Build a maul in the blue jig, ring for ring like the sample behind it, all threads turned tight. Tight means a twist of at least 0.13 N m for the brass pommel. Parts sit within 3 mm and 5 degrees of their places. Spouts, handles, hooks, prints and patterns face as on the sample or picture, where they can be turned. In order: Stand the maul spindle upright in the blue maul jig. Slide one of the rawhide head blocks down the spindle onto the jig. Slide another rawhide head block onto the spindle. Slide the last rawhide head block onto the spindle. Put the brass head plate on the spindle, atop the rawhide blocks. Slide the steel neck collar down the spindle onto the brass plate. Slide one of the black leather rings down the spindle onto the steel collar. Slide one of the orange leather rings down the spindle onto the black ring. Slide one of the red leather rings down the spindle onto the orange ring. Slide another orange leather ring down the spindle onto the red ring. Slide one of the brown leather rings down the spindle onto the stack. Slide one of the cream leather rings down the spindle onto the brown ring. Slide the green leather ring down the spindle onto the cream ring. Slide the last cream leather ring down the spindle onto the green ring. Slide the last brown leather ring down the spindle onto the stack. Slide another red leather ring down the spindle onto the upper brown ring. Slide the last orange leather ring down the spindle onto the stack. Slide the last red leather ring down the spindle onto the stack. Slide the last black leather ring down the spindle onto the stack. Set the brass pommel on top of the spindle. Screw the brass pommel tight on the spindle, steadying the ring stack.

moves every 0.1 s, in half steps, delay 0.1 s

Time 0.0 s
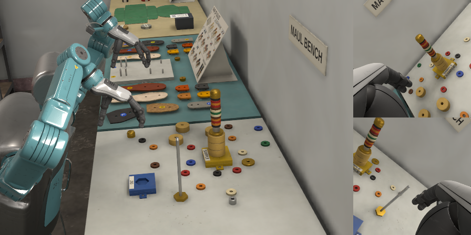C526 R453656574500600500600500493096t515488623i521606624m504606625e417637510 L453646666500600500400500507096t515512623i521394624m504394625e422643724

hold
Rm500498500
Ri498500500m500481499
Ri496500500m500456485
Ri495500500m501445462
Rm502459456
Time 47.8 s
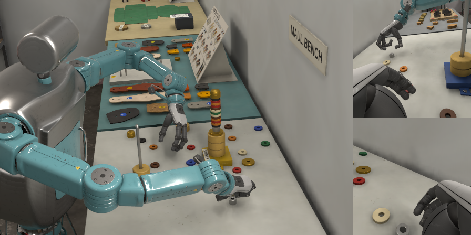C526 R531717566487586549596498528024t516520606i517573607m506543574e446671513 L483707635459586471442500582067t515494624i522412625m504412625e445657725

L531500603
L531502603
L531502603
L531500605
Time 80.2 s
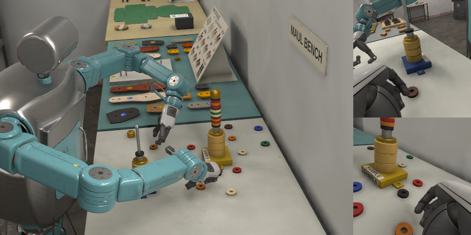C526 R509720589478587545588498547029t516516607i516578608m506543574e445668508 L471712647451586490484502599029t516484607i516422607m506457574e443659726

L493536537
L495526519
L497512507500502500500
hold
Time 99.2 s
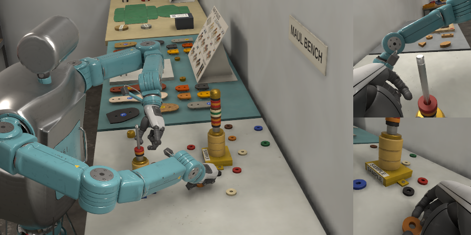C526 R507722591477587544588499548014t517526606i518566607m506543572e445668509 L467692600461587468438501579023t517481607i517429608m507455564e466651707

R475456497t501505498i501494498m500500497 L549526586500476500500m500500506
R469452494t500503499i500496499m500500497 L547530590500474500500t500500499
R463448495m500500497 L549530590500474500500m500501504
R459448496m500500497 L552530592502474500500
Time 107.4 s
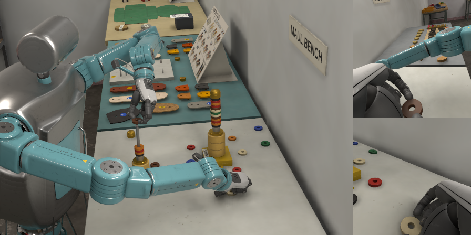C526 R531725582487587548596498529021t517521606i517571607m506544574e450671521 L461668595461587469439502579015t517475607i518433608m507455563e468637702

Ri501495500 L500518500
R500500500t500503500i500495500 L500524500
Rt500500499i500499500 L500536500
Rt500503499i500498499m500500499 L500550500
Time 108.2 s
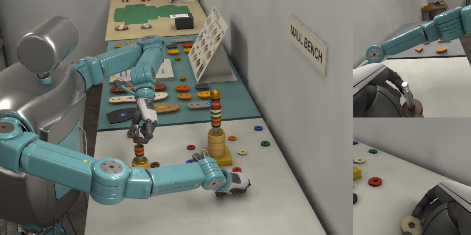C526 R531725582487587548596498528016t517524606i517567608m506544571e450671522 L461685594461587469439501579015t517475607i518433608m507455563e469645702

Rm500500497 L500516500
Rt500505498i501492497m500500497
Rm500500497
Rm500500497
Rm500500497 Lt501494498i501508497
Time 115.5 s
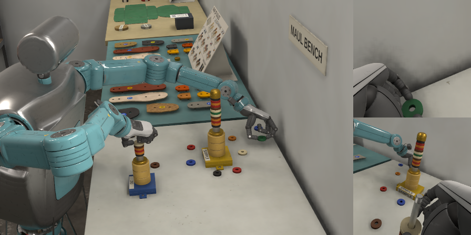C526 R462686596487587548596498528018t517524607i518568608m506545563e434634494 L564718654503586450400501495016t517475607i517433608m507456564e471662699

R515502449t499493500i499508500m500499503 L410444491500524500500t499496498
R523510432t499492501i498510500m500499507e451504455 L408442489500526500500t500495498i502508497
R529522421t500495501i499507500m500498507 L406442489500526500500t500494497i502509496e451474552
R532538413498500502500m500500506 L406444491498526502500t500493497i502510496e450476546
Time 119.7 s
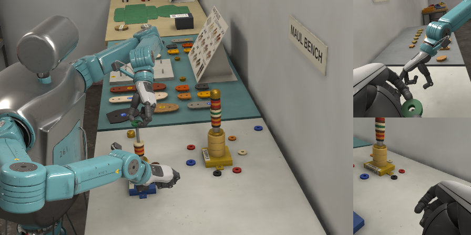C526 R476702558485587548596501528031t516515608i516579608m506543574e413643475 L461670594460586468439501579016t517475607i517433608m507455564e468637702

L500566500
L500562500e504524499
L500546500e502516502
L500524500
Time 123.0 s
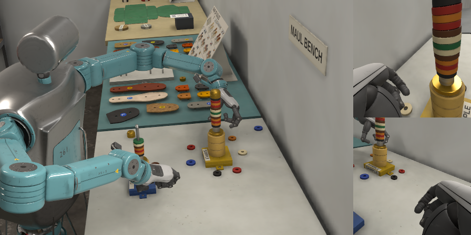C526 R476702558486587548596501528031t516515608i516579608m506543574e412643475 L532703648472586458418501557032t516485608i516421608m507456574e460655714

L570560478500504500500
L556558480
L536550483502502498500
L520540487
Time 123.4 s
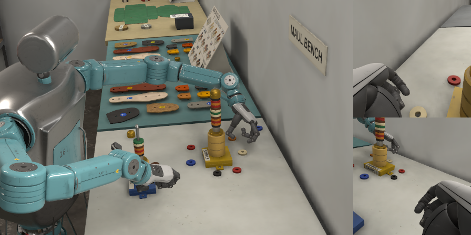C526 R476702558485587548596501528031t516515608i516579608m506543574e412643475 L545715644470586458419501559032t516485608i516421608m507456574e473663696

L509524493
hold
hold
hold
L497510496t501495499i501505499
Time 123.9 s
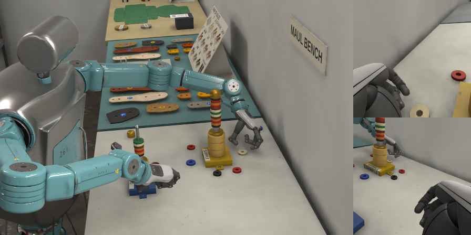C526 R476702558485587548596500528031t516515608i516579608m506543574e412643475 L548720642471587459420501560032t516485608i516421608m507456574e475666690

L495522491
L492526489
L495522491t500496500i500505500
L495514497i500505500
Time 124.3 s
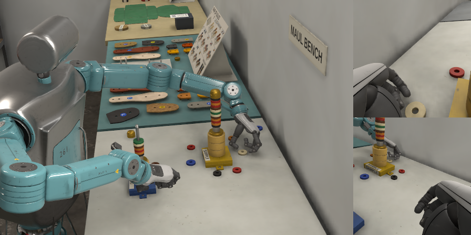C526 R476702558485587548596501528031t516515608i516579608m506543574e412643475 L547724641471587459420501560025t517481607i517425608m507456574e475668690

Lt500497500i500505500
Li500505500
Li500505500
Lt500497500i500505500
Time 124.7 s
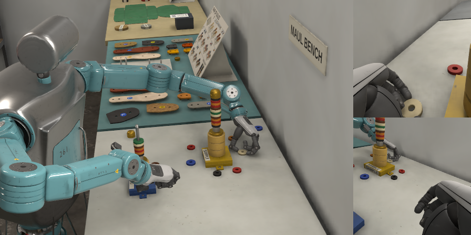C526 R476702558485587548596500528031t516515608i516579608m506543574e412643475 L546725640471587459420501560020t517478607i517430608m507456574e474669690

L500498500t500500499i500501499
L498482502500502500500t500496498i501503498m500500498
L493462509500504500500t500493498i501506497m500500497
L483444521500510500500m500500497e492466531
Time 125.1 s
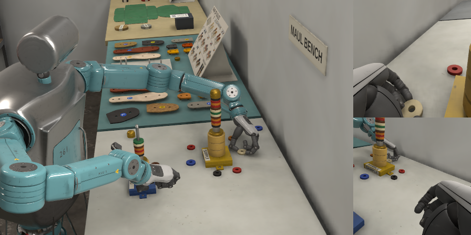C526 R476702558485587548596501528031t516515608i516579608m506543574e412643475 L546725640471587459420501560018t517478606i517433608m507456574e474668691

L475436534498516500500i501507498m500500497
L464428546498522500500t500497499i501505499m500500497
L457424555500528500500t500496498i501506498m500500497
L452424557500530500500t500495498i501507497m500500497
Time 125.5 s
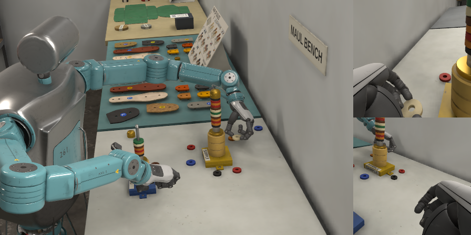C526 R476702558485587548596501528031t516515608i516579608m506543574e412643475 L541711647467586462427502568016t517476607i517433608m507456570e472661698

L449424554500530500500i501508497m500500497
L444424546500528502500t500494497i501509496m500500497
L438424535500526502500t500493497m500500497e475464534
L430426516500524502500
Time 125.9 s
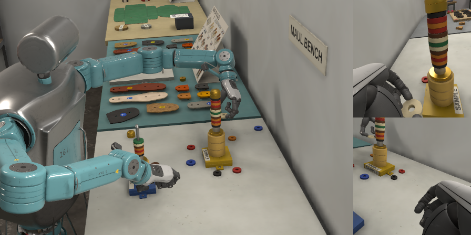C526 R476702558485587548596501528031t516515608i516579608m506543574e412643475 L531697658461587469441502581016t517475607i517433608m507456566e467655706

L423428497500520500500m500499498
L422438475500514500500
L423450455498508502500
L426462436498502502500
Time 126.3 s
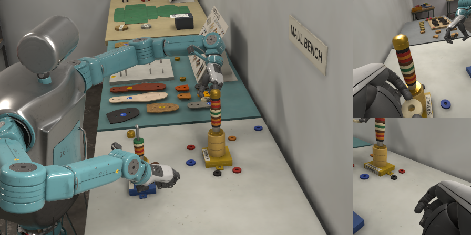C526 R476702558485587548596501528031t516515608i516579608m506543574e412643475 L514680659457587477455502589016t517475607i517433608m507455563e459649715

L430472423500496502500
L435482416500492502500e484486512
L439486414498490500500
L441488412498490500500
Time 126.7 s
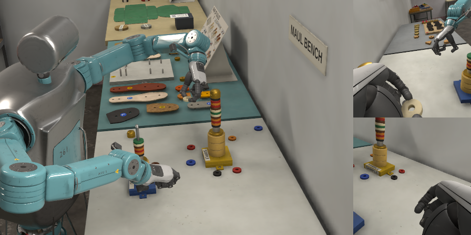C526 R476702558485587548596501528031t516515608i516579608m506543574e412643475 L500674646456587477454501589016t517475607i517433608m507455563e454647719

L441490412498490500500
L441490412498490500500
L441490412498488500500
L441488412498488500500e525476474
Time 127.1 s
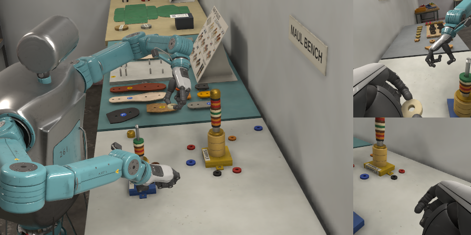C526 R476702558485587548596501528031t516515608i516579608m506543574e413643475 L487671627458587473448501585016t517475607i517433608m507455563e456645718

L441488415498490500500e528468468
L445490425500492502500
L453490438500494502500
L461490453498494500500
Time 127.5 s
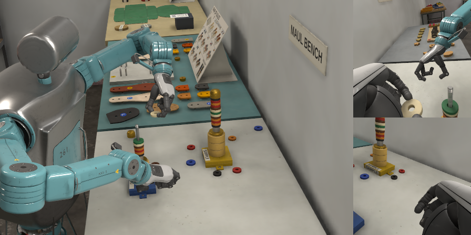C526 R476702558485587548596501528031t516515608i516579608m506543574e412643475 L473669607460587470441501581016t517475607i517433608m507455563e461639711

L469492466
L481496481t500495498i501508497
Lt500497499i501506498
Lt500498499i501505498
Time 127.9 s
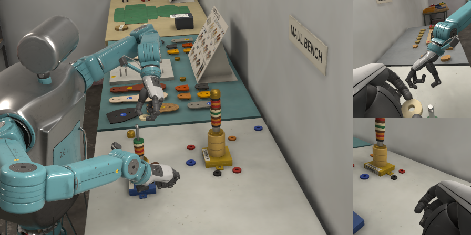C526 R476702558485587548596500528031t516515608i516579608m506543574e412643475 L467667599461587468439502579016t517475607i517433608m507455563e465636706

Lm500500501
L498500498
L486500490
L475500481
L473500482
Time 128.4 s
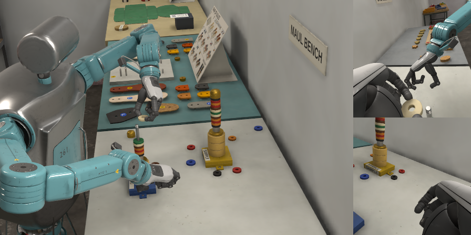C526 R476702558485587548596501528031t516515608i516579608m506543574e412643475 L465667598461586468439502579017t517475607i517433608m507455564e465635705

L478502485
L489506492
L495512497
L500518500
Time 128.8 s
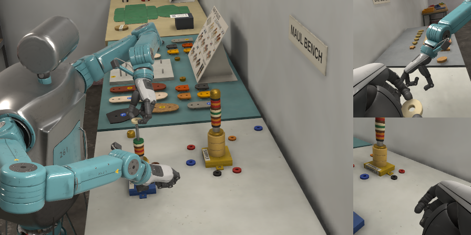C526 R476702558485587548596501528031t516515608i516579608m506543574e412643475 L461667595461587468439502579017t517475607i517433608m507455564e467634702

L500526500
L500544500e502512502
L500558500
L500554502
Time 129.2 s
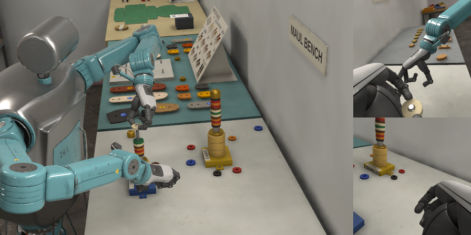C526 R476702558485587548596500528031t516515608i516579608m506543574e412643475 L461674594461586468439502579017t517475607i517433608m507455564e467636703

L500538502
L500520500
hold
hold
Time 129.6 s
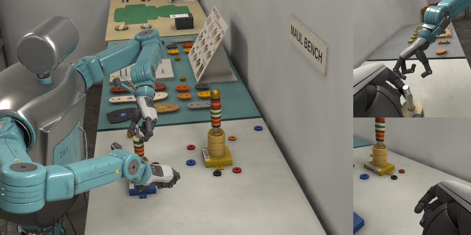C526 R476702558485587548596501528031t516515608i516579608m506543574e412643475 L461682595461586468439502579017t517475607i517433608m507455564e468640703

hold
R516504514500502500500 L500498500t500499499i501503499
R535508529500506500500 Lt500499500i500501500
R555512545500508498500 Lt500501500i500499500
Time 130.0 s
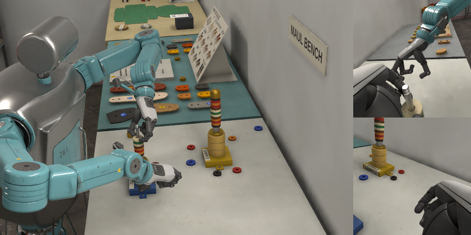C526 R477702559486587548596500528031t516515608i516579608m506543574e414643476 L461682595461586468439502579017t517475607i517433608m507455564e468640703

R571516556500510498500e576502552 L504498501t500502500i500498500
R578518564500512498500e582506563 L516498512t500503500i500498500
R580518565500512500500 L530500526t499504500i499497500
R580516565500512498500 L540510539t498508500i498491499m500501504
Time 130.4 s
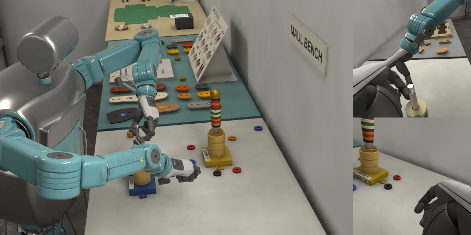C526 R491705571489587549598500521031t516515608i516579608m506543574e429644487 L462682595461587468439502579019t517477607i517431608m507455564e468640704

R580516563500514498500 L539522547t498507501i498491500m500500506
R580518563500514498500 L528546555500502500500t499505501m500500506
R580518563500512498500e552518583 L517566560m500500506
R580518565500512498500e547518590 L511576563502502500500m500501505
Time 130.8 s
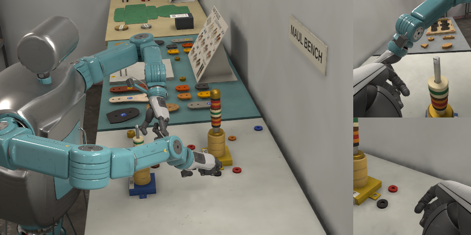C526 R510709586494587549599500511031t516515608i516579608m506543574e443649502 L470689607461586468440502580032t515485608i516421608m507455570e462646712

R580518565500512498500e542522595 L507578564
R580518563500512498500e537528600 L507578562500502500500
R580520561500512498500e527534605 L506576558500502500500
R571520556500512498500e517542605 L505570548502502500500
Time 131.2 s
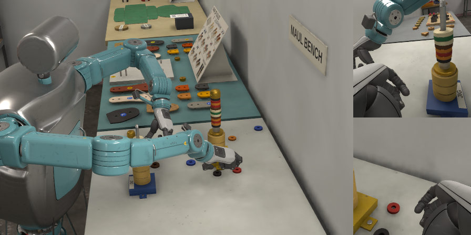C526 R527713600499587550600500504031t516515608i516579608m506543574e452653522 L472706620460586469441502581032t516486608i516421608m507456574e452653721

R558522550500510498500e506550596 L501562536502502500500
R542528536500506498500e499550579 L499550522
R526530525500504498500e494542559 L498540512
R514518512e495524533 L497522505
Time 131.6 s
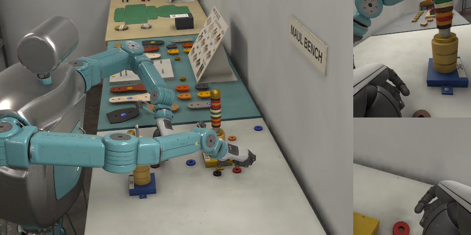C526 R538718610501587550600499498031t516515608i516579608m506543574e455663543 L472718627460587470442501581032t516486608i516421608m507456574e448657724

R505508503e498508512
Re498502502
hold
hold
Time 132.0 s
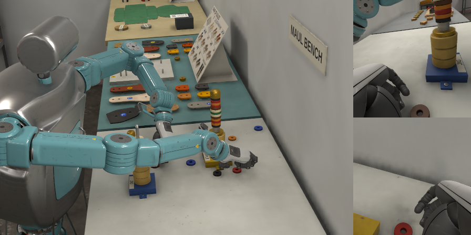C526 R539720611502587550600499497031t516515608i516579608m506543574e454666547 L472720627460587470442501581032t516486608i516421608m507456574e447657724

L497512496t501497498i501503499
L493522493t501495498i501505499
L491526493
L491524493500502500500t500495500i500505500
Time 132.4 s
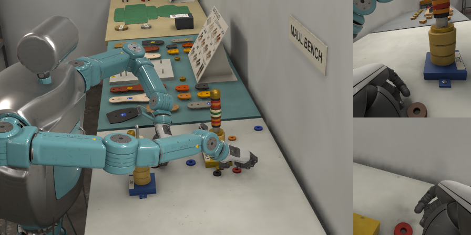C526 R539720611503587550600499497031t516515608i516579608m506543574e454666547 L471723626460587470442501581027t516482606i516425608m507456574e448658723

L493514497t500496500i500505500
Li500505500
L500500500t500498500i500505500
Lt500498500i500505500
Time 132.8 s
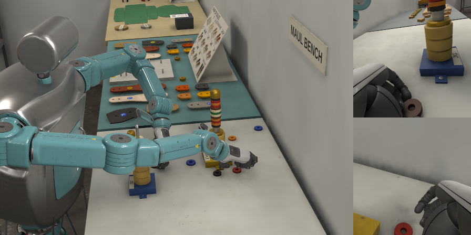C526 R539720611503587550600498497031t516515608i516579608m506543574e454666547 L469725626460587471442501582020t517478606i517430608m507456574e449659722

Lt500497500i500505500
L500498500i500502500
L500480498t500499499i500502499
L501458492t501497499i501504498m500500497
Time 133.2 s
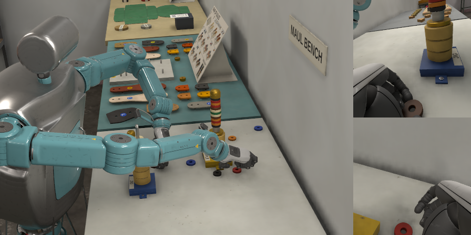C526 R539720611503587550600499497031t516515608i516579608m506543574e454666547 L469725626460587471442501582017t516476607i517434608m507456574e449659722

L501436482t501495498i501506497
L502422473m500500497e511472494
L501410464t500493498i501508497m500500497
L502402455t500496498i501506498m500500497
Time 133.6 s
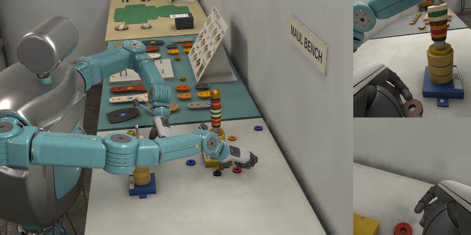C526 R539720611503587550600499497031t516515608i516579608m506543574e454666547 L470710621460587470442501582015t518475607i517434608m507456571e450656722

L501398451m500500497
L503398451m500500497
L501400449t499496498i501508497m500500497e536454467
L499402450t499495498m500500497e535450461
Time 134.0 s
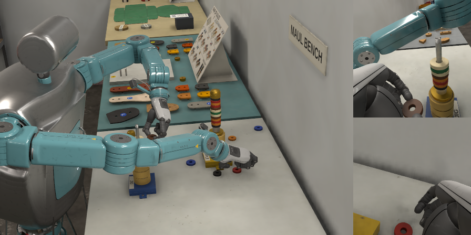C526 R539720611503587550600499497031t516515608i516579608m506543574e454666547 L470689611460587471442501582015t518475607i517433608m507456567e457648717

L495410452t500494497i502509496m500500497e529452463
L490424457t500495498i502508497m500499498e523458466
L485444464t500496498m500499498
L482462472t499498499i500506498
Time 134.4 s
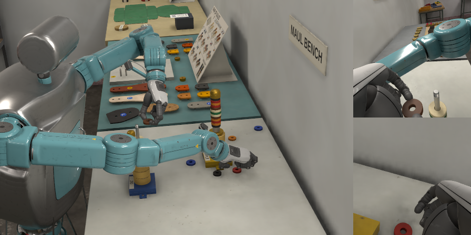C526 R539720611503587550600498497031t516515608i516579608m506543574e454666547 L469671601460587471442501582015t517475607i518433608m507456564e463638708

L488480484
Lm500500501
L500500500498500500500
hold
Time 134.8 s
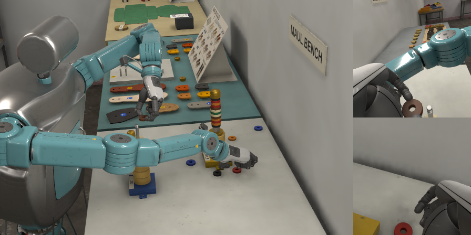C526 R539720611503587550600499497031t516515608i516579608m506543574e454666547 L467667598460587471442501582016t517475607i517433608m507455563e465634705

Rt500502498i500497499 L498502498
R499510506t500504498i500495499 L486502490
R499522510t500504498e494522517 L475502483
R500526512t501505500i501495500e493526523 L473500482
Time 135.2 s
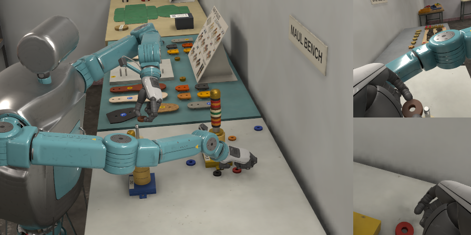C526 R539721612503587550600498498027t516517607i516575607m506543574e454667548 L465667597460586470442501582016t517475607i517433608m507455564e465634705

R499524510t501505500i501495500 L480502487
R499514508i501495500 L489506492
Rt500502500i500495500 L496512499
Rt500501500i500495500 L500518500
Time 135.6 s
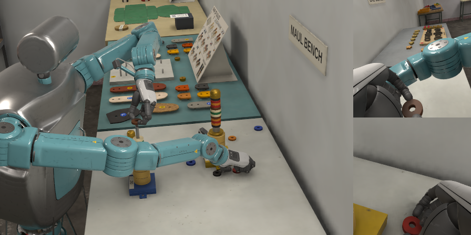C526 R539725614502587550600499497020t517522606i517570607m506543574e452671552 L461668595460587470442502582016t517475607i517433608m507455564e467633702

Rt500503500i500495500 L500524500
Rt500504500i501495500 L500538500
Rt499500500i500499500 L500550500e504514497
Rt500502499i501498499m500500499 L500544500
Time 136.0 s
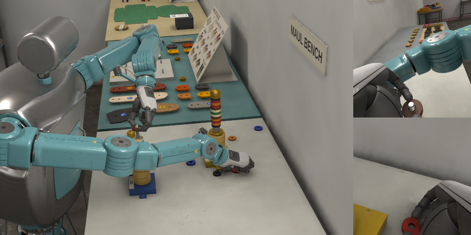C526 R539725614503587550600499497015t517524607i518565608m506543574e452671552 L461675595460586470442501582016t517475607i517433608m507455564e467635702

Rt500505498i501495497m500500497 L500532500
Rt501508497i501493496 L500518500
Rm500500497
Rt500506498i501492497m500500497
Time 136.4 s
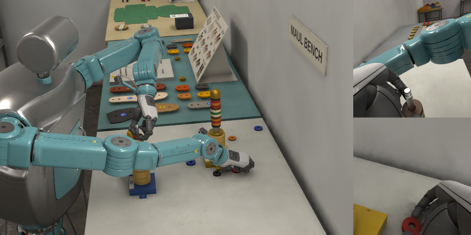C526 R539725614503587550600499497014t517526606i518566607m506543571e452671552 L461681595460586470442502582016t517475607i517433608m507455564e468638702

Rt500503499i501494499m500500497
R500498500i501495499m500500497 Li501504499
R498486498m500500497 Lt500499500i500501500
R493472497m500500497 L500498500t500501500i500499500
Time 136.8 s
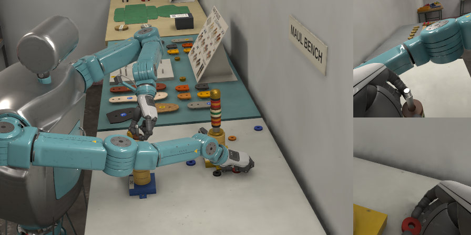C526 R539725614503587550600499497014t518526607i518566608m506543568e452670552 L461681595460586470442502582016t517475607i517433608m507455564e468638702

R483462492500498500500m500501498 Lt500502500i500499500
R470460488 L504498501t500502500i500498500
R455454482500496500500i501494497m500501499e502484419 L520498513t500503500i500498500
R442452478500492500500 L532502524502498500500t499505500i499494499m500500502
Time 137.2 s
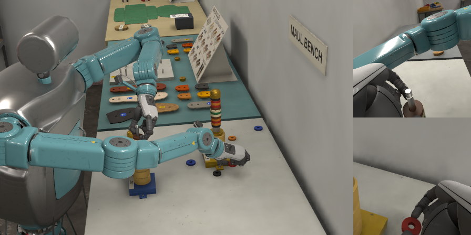C526 R534717612502587549600498498014t518526607i518566608m506544565e454666542 L462680595460586470442502582019t517477607i517431609m507455564e468638702

R436452475500492500500t500504498i501493497m500500498 L515522520502492500500t498509502i498490500m500501505
R434452475500492502500t499505498i501492497 L492536515500486500500t499507501m500500506
R434454475500492502500t499506497m500500499 L498522543500488500500t500504500m500500506
R432454475500492502500i502491496 L523500575m500500505e441514569
